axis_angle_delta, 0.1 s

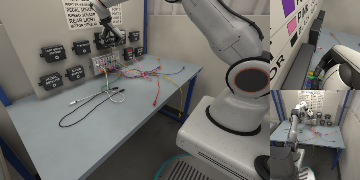R 843 -77 208, 39 16 -91, -10 -97 -22, 0, tips 23 52 154, 26 78 156, 9 64 89, -15 62 80, -31 60 72. Base. Camera 85 503 422, 57 -64 -52, -76 -65 -2

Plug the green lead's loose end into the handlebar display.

position: 0.7 0.0 0.0; rotation: -0.09 0.11 -0.99 0.4; thumb: 0.4 1.9 -1.0; index: 0.3 -1.6 -0.9; middle: 0.0 0.0 0.0; ring: 0.0 0.0 0.0; little: 0.1 0.0 0.0
base: 0.0 0.0 0.0
